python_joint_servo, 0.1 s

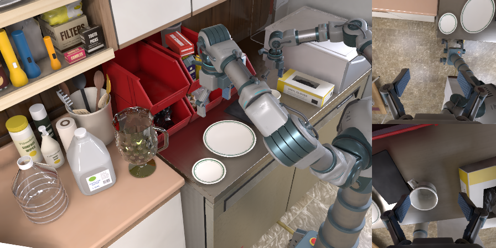R joints 108 35 -122 73 -69 74 -138, 592 -274 113, -1 0 -100, -19 -98 0, 96. L joints -4 134 28 87 136 -107 18, 365 396 479, 0 0 -100, 0 -100 0, 96. Torso joints 426. Base. Camera -195 1017 1158, 56 -50 -66, -70 -71 -5
right.servo_j([1.887, 0.612, -2.129, 1.271, -1.206, 1.297, -2.416])
right.gripper.move(0.096)
left.servo_j([-0.074, 2.347, 0.497, 1.519, 2.369, -1.867, 0.317])
left.gripper.move(0.096)
torso.move(0.426)
base.move(0.000, 0.000, 0.000)

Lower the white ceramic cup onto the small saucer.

right.servo_j([1.888, 0.613, -2.130, 1.289, -1.210, 1.291, -2.401])
